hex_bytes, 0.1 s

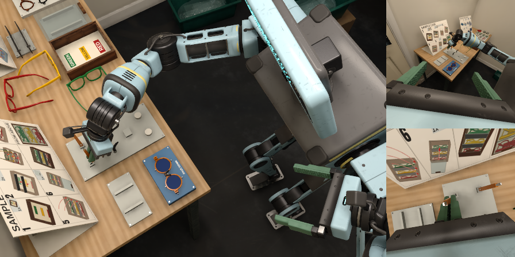R -337 1038 420, -38 89 -24, -52 0 85, 4. L 184 723 209, -83 42 37, 43 6 90, 110. Base. Camera 1122, -2 90 44, 100 2 0

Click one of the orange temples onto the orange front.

76972279A800800800FFF800800800800800800000800800800
